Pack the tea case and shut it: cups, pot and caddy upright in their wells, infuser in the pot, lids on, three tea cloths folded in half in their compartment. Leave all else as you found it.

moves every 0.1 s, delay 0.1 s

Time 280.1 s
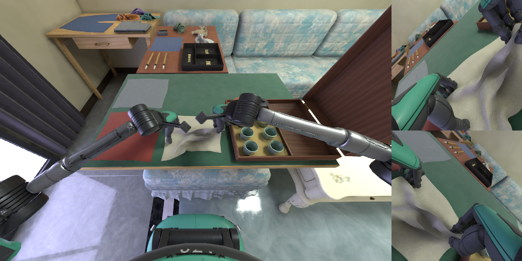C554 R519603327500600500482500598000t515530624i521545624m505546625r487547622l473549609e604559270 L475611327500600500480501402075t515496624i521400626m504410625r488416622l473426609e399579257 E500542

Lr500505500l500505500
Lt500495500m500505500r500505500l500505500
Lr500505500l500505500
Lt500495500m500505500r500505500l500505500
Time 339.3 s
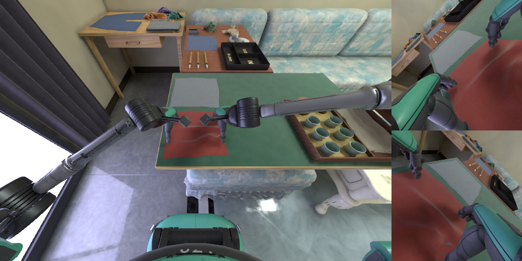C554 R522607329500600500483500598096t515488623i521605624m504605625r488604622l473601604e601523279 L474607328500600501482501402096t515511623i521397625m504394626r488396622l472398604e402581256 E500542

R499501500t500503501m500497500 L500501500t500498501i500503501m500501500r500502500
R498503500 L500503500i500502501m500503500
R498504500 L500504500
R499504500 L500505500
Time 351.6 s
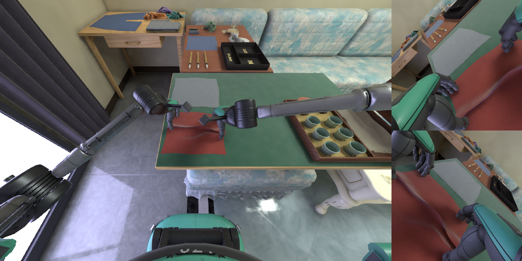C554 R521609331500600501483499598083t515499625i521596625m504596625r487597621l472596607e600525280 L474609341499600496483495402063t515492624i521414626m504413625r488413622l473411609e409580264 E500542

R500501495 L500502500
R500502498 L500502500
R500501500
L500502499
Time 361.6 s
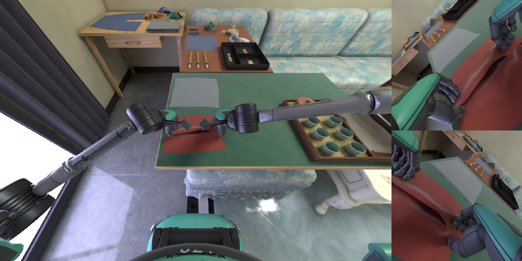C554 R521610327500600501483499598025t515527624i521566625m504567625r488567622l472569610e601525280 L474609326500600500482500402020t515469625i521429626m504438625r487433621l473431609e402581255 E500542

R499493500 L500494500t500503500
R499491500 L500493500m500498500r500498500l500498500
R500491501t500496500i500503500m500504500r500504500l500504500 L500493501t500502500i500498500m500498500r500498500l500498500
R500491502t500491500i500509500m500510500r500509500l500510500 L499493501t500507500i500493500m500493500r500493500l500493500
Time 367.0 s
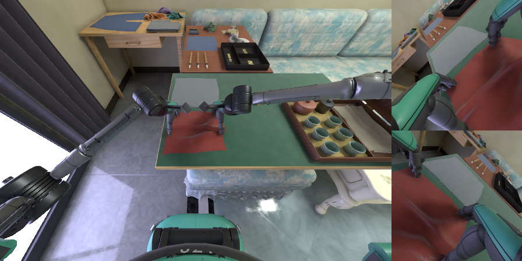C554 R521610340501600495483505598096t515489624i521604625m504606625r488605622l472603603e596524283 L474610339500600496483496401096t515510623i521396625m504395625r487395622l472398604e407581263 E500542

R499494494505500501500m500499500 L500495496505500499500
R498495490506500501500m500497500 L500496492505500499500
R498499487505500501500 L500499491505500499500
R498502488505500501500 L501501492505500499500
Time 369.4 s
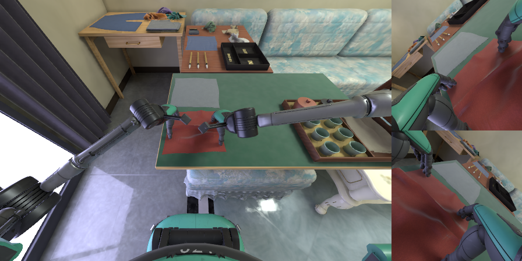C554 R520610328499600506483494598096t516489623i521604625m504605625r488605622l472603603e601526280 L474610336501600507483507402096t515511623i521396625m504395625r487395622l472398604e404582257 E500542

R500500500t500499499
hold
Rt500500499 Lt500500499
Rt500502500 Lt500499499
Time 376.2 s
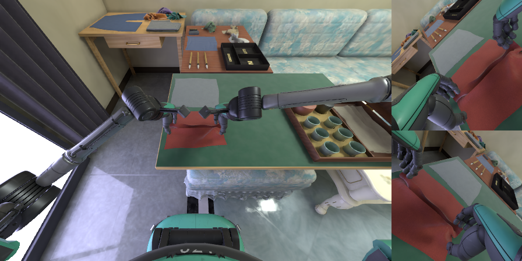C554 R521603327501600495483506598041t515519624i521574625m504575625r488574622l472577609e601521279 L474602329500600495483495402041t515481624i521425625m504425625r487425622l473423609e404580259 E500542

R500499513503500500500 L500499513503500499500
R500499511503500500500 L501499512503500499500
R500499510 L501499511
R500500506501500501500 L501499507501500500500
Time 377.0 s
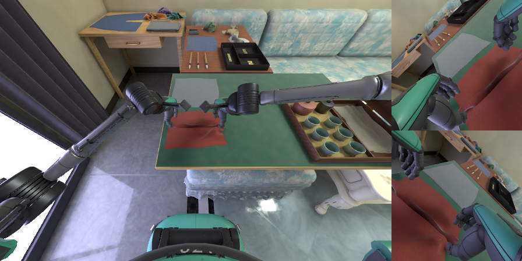C554 R521602335500600500482500598041t515519624i521574625m504575625r488574622l472577609e600522280 L474602337501600501483501401041t515481624i521425625m504425625r487425622l473423609e406580262 E500542

hold
R500500495r500498500l500498500 L500500494t500499500i500501500r500502500l500502500
R500501489499500499500t500505500i500498500m500499500 L500501488499500500500t500494500i500504500m500502500
R500501485498500499500t500501500i500499500m500498500 L499501483498500500500t500499500i500501500m500501500
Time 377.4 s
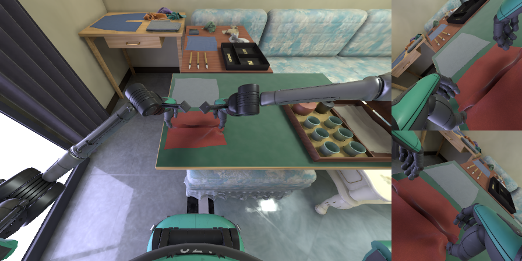C554 R521602334500600500482500598041t515519624i521574625m504575625r488574622l472576609e600522280 L474602336500600501483501401040t515481624i521426625m504425625r487426622l473424609e405580261 E500542

R500501484497500500500t500503500m500499500e502496498 L499501481497500501500t500494499i500504499m500502499e493499496
R500502483497500500500t500507499i500496500m500498500 L500501480497500501500t500501500i500499500m500501500
R500502482497500499500t500501500i501500500m499500500 L500501481497500500500i500499500
R500501482497500499500t500506499i500497500m500498500 L500501481497500500500
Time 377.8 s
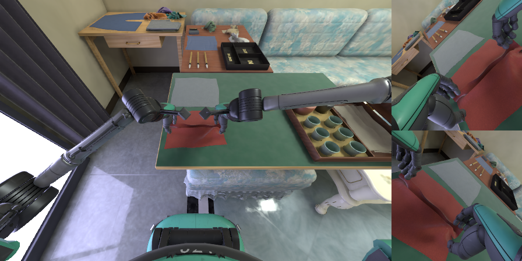C554 R521603327500600496483504598032t515524624i521571625m504573625r488573622l472575609e601521279 L474603327500600497483497401034t515477624i521428625m504427625r487427622l473425609e403580259 E500542

R500502483497500500500t500496500i500501500m500500501 L499501480
R501502483497500500500 L500501480498500501500
R501503483497500499500t500496501 L500501480497500501500i500501500
R500503486 L500502481497500500500
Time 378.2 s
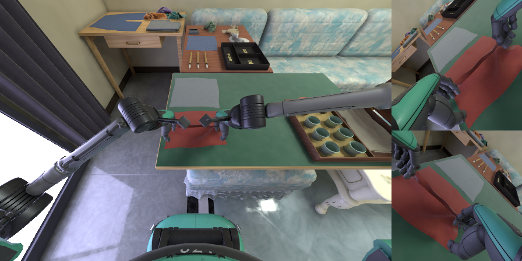C554 R522604319501600492483508598035t515522624i521572625m504572626r488572622l472575609e603521277 L474603319499600494483494402036t515478624i521427625m504427625r487427622l473425609e401580256 E500542

R499504488498500500500m500500499 L499504482497500500500
R500505492498500500500 L499505487
R500506495 L500505493
R500506498 L501506497499500500500
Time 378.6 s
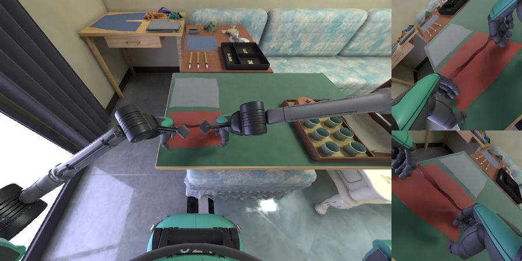C554 R522606315502599489483511598036t515522624i521572625m504572625r488572622l472575609e604522277 L473605312499600491483491402036t515478624i521428625m504427625r487427622l473425609e399581253 E500542

R500506499 L500506499
R500506499 L500507499
R500505499 L500507499
R500505500 L500506500
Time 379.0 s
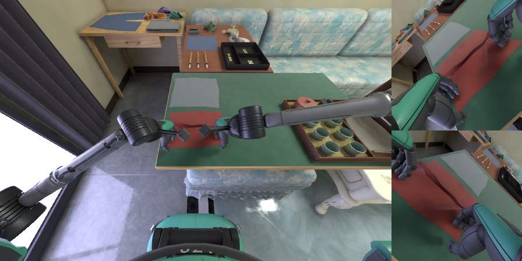C554 R522608314502599489483511598036t515522624i521572625m504572625r488572622l472575609e603523277 L474608312499599490483490402036t515478624i521428625m504427625r487427622l473425609e399581251 E500542

R500505500 L500506500
R500504499 L500504499
R500501498 L500501498
R500500495 L500501496
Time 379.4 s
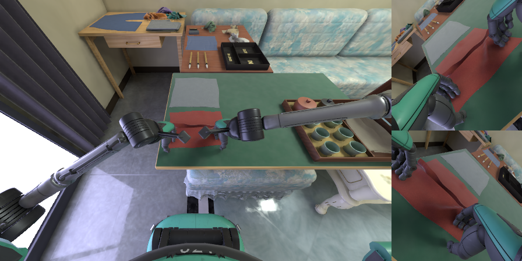C554 R522610314502599489483511598036t515522624i521572625m504573625r488572622l472575609e603524278 L474610312499600490483490402036t515478624i521428625m504427625r487427622l473425609e399582250 E500542

R501501492 L500501494
R501501490m500499501 L500501492
R500500489i500500501 L499501490i500501500
R500501488 L499501490
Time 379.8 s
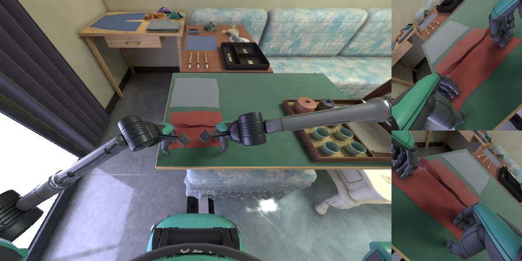C554 R522610312502599490483510598037t515522624i521573625m504574625r488572622l472575609e604524277 L474610310499600491483491402037t515478624i521427625m504427625r487427622l473425609e398582249 E500542

R500501487m500497500 L499501490i500502500m500501500
R501501486e500497499 L500501490i500503500
R500501486i500499499m500496499e501498499 L500501489
R500501487 L500501489i500505499
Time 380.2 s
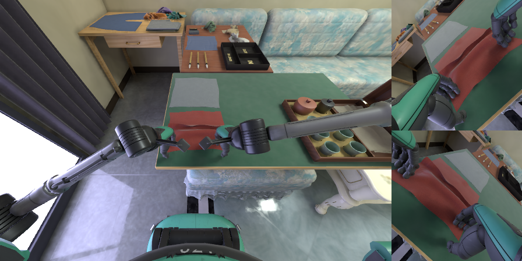C554 R522610306502599490483510598037t515522624i521573626m504574626r488572622l472575609e604524277 L473610306499600491483491402037t515478624i521425626m504428625r487427622l473425609e397582247 E500542

R500501487 L499501489
R501501488 L499501489i500505499
R500500488 L500501490i500504500
R500501488 L500501491i500502500
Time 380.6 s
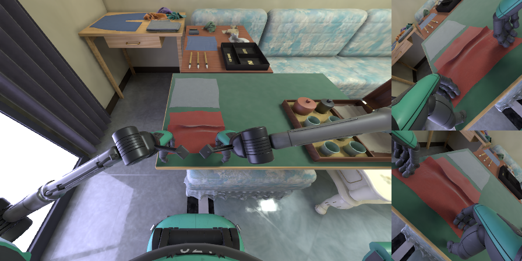C554 R522610301502599490483510598036t515522624i521574625m504571625r488572622l472575609e605525276 L473610302499600491483491402035t515478624i521429625m504427625r487427622l473425609e395581245 E500542

R500501489m500501500 L500501492i500500501
R500501491i500497500 L500501493i500498500
R500501493 L500501494i500498500
R501501495i500495500m500501500 L500501496i500499500
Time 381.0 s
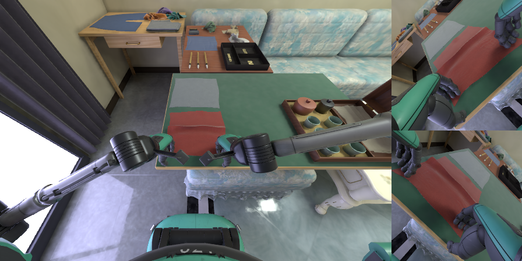C554 R522610297502599490483510598037t515522624i521575625m504572625r488572622l472575609e606526276 L473610299499600491483491402036t515478624i521428626m504427625r487427622l473425609e395581244 E500542

hold
Ri500494499 Lm500502500
R500501499i500494499
R500500499 L499500499
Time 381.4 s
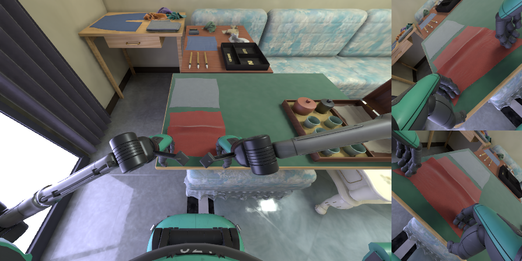C554 R523610297501599490483510598037t515522624i521574626m504572625r488572622l472575609e606526275 L473610298499600491483491402036t515478624i521427626m504427625r487427622l473425609e394581243 E500542

R500496500 L499496499m501501500
R500491501 L500491501i500501499e500497507
R500487504i500501500 L500488503m500499500
R500487505i500503500 L500488505
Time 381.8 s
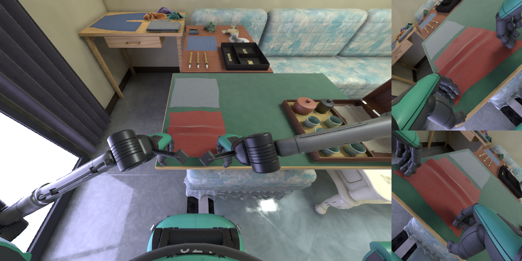C554 R523608297502599489483511598034t515522624i521569625m504573625r488572622l472575609e606525275 L473608298499600490483490402035t515478624i521428625m505429625r487427622l473425609e394581245 E500542

R499490511501500500500 L501490511501500500500
R499492517502500500500 L501492518502500500500i500500501
R500496521502500500500 L501496522502500500500
R500498523502500500500 L501498523502500499500
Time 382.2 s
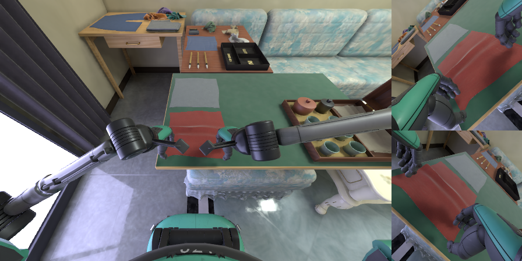C554 R522604302502600491483509598036t515521624i521572625m504573625r488572622l472575609e606523274 L473604304499600492483492402036t515478624i521428625m504428625r487427622l473425609e396580248 E500542

R500499524502500501500e496496503 L501499524502500499500
R500499524503500501500 L501499524503500500500
R500499524 L501499524503500500500
R499499523503500500500 L501499524503500499500
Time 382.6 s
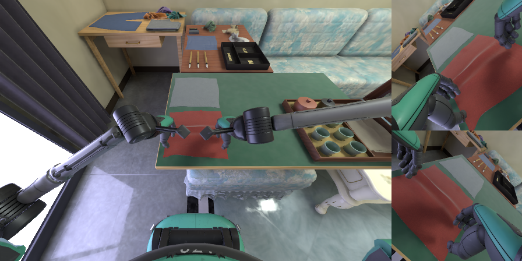C554 R522603313501600494483506598036t515521624i521572625m504573625r488572622l472575609e605521275 L474603314499600495483495402036t515478624i521428626m504428625r487427622l473425609e399581252 E500542

R499499523503500500500 L501500524503500499500
R499499524503500501500 L501499524
R500499524503500501500 L501499524502500500500
R500499523 L501499523503500500500
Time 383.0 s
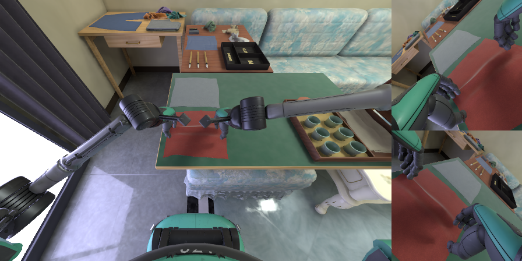C554 R522603323500600498483502598036t515521624i521572625m504573625r488572622l472575609e603521277 L474603325500600498483498401036t515478624i521428626m504428625r487427622l473425609e402581256 E500542

R500499519502500500500 L501500519503500500500
R500500513 L501500514
R500500507 L500500507
R500500502501500500500
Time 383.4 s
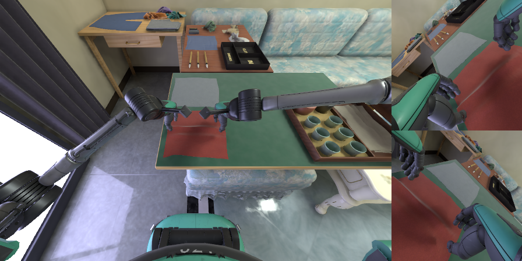C554 R521603330500600500483500598036t515521624i521572625m504573625r488572622l472575609e601522279 L475603333500600501483501401036t515478624i521428626m504428625r487427622l473425609e404581260 E500542

hold
hold
R500503501t500503500i500499500m500498500r500497500l500497500 L500502501t500498500i500503500m500503500r500503500l500502500
R500507503499500500500i500501500m501500500l500496500 L500505502t500497500m500501500r500504500l500504500
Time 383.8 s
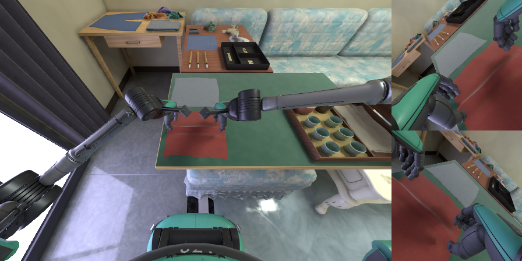C554 R521603331500600501483499598036t515522624i521572625m504572625r488572622l472575609e601522279 L475603333500600501483501401036t515478624i521428626m504428625r487427622l473425609e404581260 E500542

R500508502t500507499i500498500m500499500 L500508501499500500500t500492499i500505499m500502500
R500507499t500501500i500497500m500497500 L500508499t500499500i500502500
R500507497t500504499i500498500m500499500 L500507497t500496499i500503499m500502499
R500507496t500498500m500499500 L500506496t500502500i500499500m500501500
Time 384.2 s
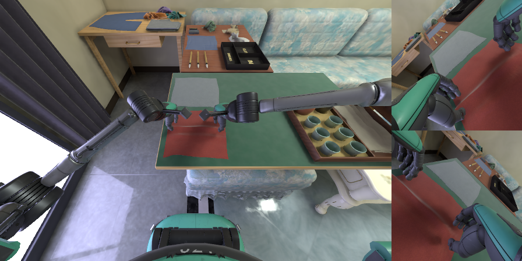C554 R521606331500600500482500598029t515526624i521570625m504570625r488570622l472571609e601523280 L475606333500600500483500401028t515474624i521432625m504430625r487431622l472428609e405581259 E500542

R500506496t500502500 L500506496
R500506496t500506499i500497500m500498500 L500506496t500502501
R500505495t500499500i500501500m500500501 L500505495
R500504495i500500501m500499500 L500504495
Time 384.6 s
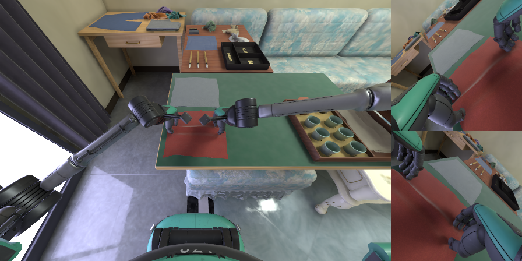C554 R521609329500600500482500598024t515530624i521568625m504569625r488570622l472571609e601525280 L475609331500600500483500401029t515475624i521432625m504431625r487431622l472428609e404582257 E500542

R500503496t500495501 L500503496
R500502497 L500503497
Ri500499500
R500501499
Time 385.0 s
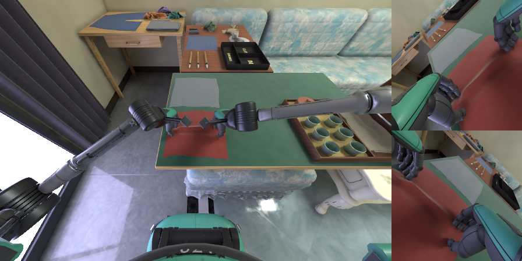C554 R521610328500600500483500598030t515525624i521570626m504569625r488570622l472571609e601526280 L475610330500600500483500401029t515475624i521431625m504431625r487431622l472428609e403582256 E500542

Ri500498499
Lt500501500m500501500
Rt500503500i500495499m500498500r500497500l500497500 Lt500497500i500502500m500503500r500503500l500503500
R500501499t500504500i500495500m500495500r500494500l500495500 L500500499t500495500i500504500m500505500r500506500l500505500
R500501498t500504500l500495500 Li500505500m500505500
R501501498t500505500i500496500m500495500r500494500l500494500e500497500 L500501498t500495500i500505500m500505500r500506500l500505500
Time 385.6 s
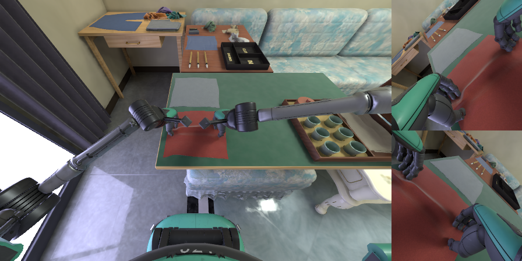C554 R521610328500600500482500598025t515527624i521566625m504567625r488567622l472569609e601526280 L475610330500600500483500401025t515473625i521433625m504432625r487433622l472431609e403582256 E500542

R501501497t500505500i500495500m500495500r500494500l500494500 L500501498t500495500i500505500m500505500r500506500l500506500e497497499
R501501497m500495500r500494500l501494500 L499500498t500495500i500505500m500506500r500506500l500506500
R501501497t500505500i500496500m500495500r500494499l501494500 L499501497t500495500i500505500m500501500r500506500l500506500
R501501496t500505500i500495500m500495500r500493499l500494500 L500501497t500495500i500505500r500506500l500506500
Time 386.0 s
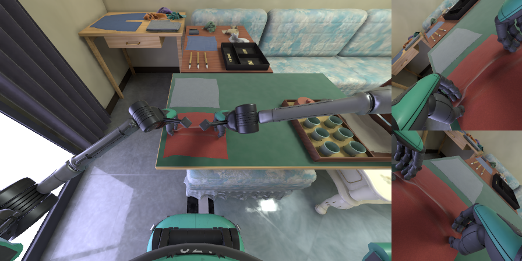C554 R522611327500600500482500598015t515531625i521561625m504561625r488560622l472561609e601525280 L474610329500600500483500401014t515467625i521439625m504437626r487441622l472438609e403582256 E500542

R501501496t500505500i500495500m500495500r500494499l500494500 Lt500495500i500505500r500506500l500506500
R500501497t500505500i500495500m500495500r500495500l500494500 L500501498t500494500i500506500r500506500l500506500
R500501498t500505500i500494500m500494500r500495500l500494500 Lt500494500i500506500r500506500l501506500
Rt500506500i500494500m500494500r500495500l500495500 Lt500493499i500507499r500505499l501506500
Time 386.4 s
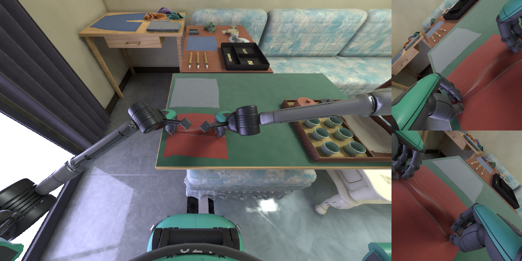C554 R522611326500600500483500598005t515536625i521556626m504556626r488554622l472554610e601525279 L474610329500600500483500401008t515462625i521444626m504435626r487448622l472445610e402582256 E500542

Rt500507500i500493499m500493499r500495500 Lt500492499
Rt500508499i500492498m500498499r500496500 Lt500492499i500503499
Rt500508498m500495498 Lt500493497i499506498m500503499r500496500l500497499
Rt501515495i499489497m501493497 Lt501486494i499511496m500505498r500497500
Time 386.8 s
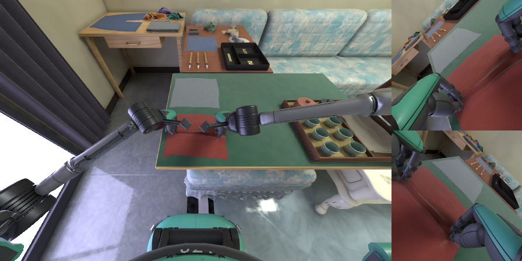C554 R522610326500600500482500598001t515538626i522554627m504554627r488548622l472549610e602525279 L474610328500600500483500401004t515460626i522445627m504436626r487453621l473451610e402582256 E500542

Rt502521492i498486495m501492496 Lt501479492i498516494m500508498r500499500l500499500
Rt502522491i498485494 Lt502478492i499516494
Ri498487495m500493497
hold
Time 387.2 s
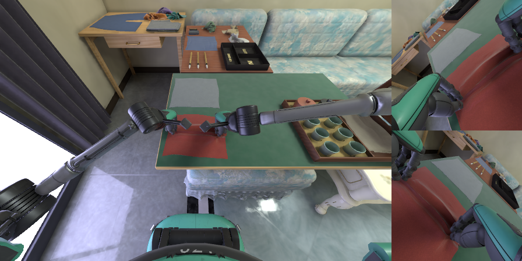C554 R522610326500600500483500598000t515540625i521552626m504551626r488547622l472549610e602525279 L474610328500600500483500401000t515458625i521445627m504443624r487451621l473449609e402582256 E500542

hold
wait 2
R501501499 L500499500
R501498499 L500498500
R500497499 L500496500
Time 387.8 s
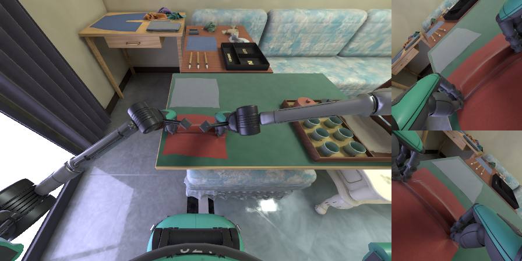C554 R522610325500600500482500598000t514540625i521552626m504551626r488547622l472549610e602525279 L474610328500600500483500401000t517458625i524446627m504443624r487451621l473450609e402582256 E500542

R500495499 L500495500
R500494499 L500494500
R500493500 L500493500i495516494
R500492501 L500492500
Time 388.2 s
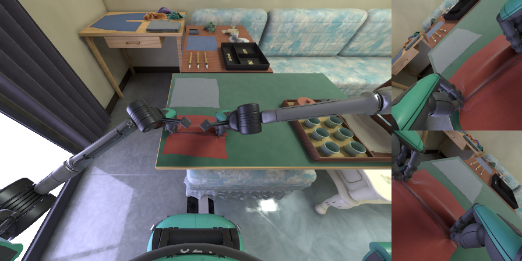C554 R522608325500600500482500598000t514540625i521552626m504551626r488547622l472549610e602524279 L474608328500600500483500401000t516457625i525445627m504443624r487451621l473450609e402582256 E500542

R500491500 L500491500
R500491500 L500491500
R500491500 L500491500
R500491500 L500491500
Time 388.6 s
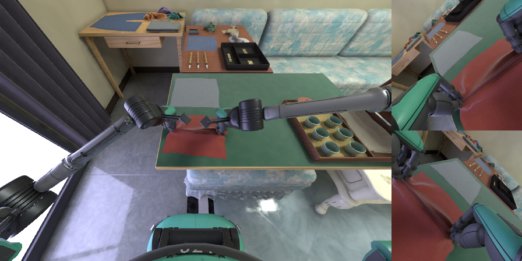C554 R522605325500600500483500598000t514540625i521552626m504551626r488547622l472549610e603523278 L474605328500600500483500401000t514457625i521445627m504443624r487451621l473450609e402581257 E500542

R500491500 L499490500
R500491500 L499491500
R500492500 L500493500
L500496500
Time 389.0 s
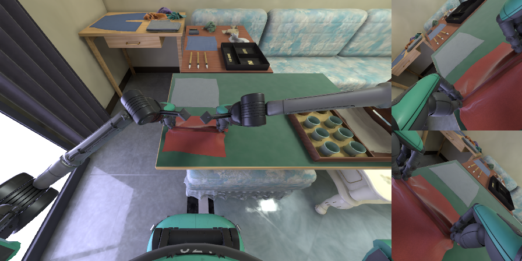C554 R522602325500600500483500598000t514540625i521552626m504551626r488547622l472549610e603521277 L474601328500600500483500401000t514457625i521445627m504443624r487451621l473450609e403580258 E500542

hold
hold
R500494500500503500500 L500494499500503500500
R500488500500506500500 L499488498500506500500
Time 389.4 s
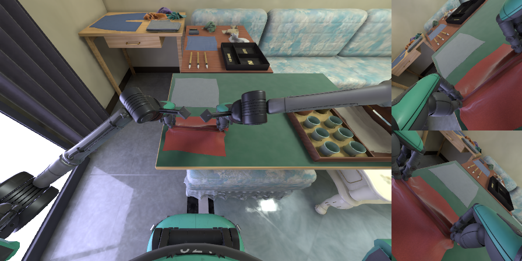C554 R522600325500600500482500598000t514540625i521552626m504551626r488547622l472549610e603520277 L474600328500600500483500401000t514457625i521445627m504443624r487451621l473450609e403580259 E500542

R499484501 L499484498
R498483501 L498483499
R499482501500499500500 L499482499500499500500
R499482501500498500500 L499483499500498500500
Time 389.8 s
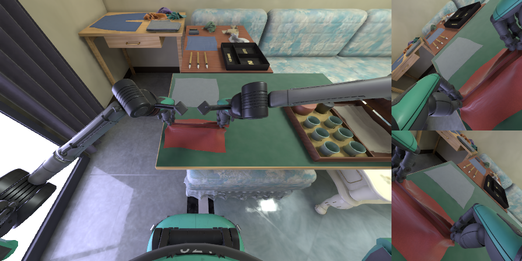C554 R521594326500600500488500599000t514540625i521552626m504551626r488547622l472549610e603518277 L474594328500600500478500402000t514457625i521445627m504443624r487451621l473450609e402578260 E500542

R498482502500498500500 L499483499
R498483502 L498483499500499500500
R497483502500498500500 L497483498500498500500
R496483501 L496483499
